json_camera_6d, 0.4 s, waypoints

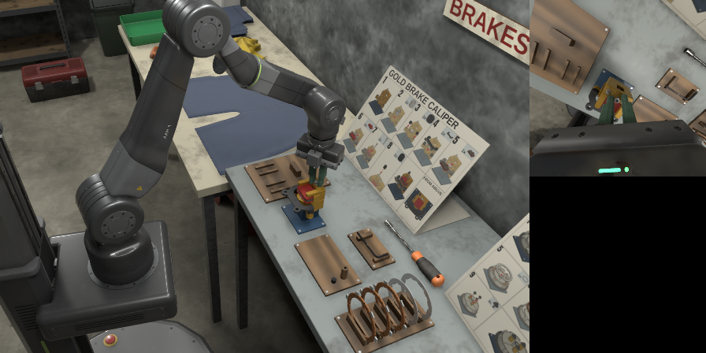R 135 9 1272, -2 75 66, 87 34 -36, 13. Base. Camera 970, 2 -75 -66
{"arm": {"position": [0.135, 0.009, 1.272], "rotation": [0.497, -0.564, 0.659, 0.867, 0.340, -0.364], "gripper": 0.013}, "base": [0.000, 0.000, 0.000]}

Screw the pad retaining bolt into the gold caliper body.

{"arm": {"position": [0.135, 0.002, 1.266], "rotation": [0.008, -0.659, 0.752, 1.000, 0.020, 0.007], "gripper": 0.013}, "base": [0.000, -0.001, 0.000]}
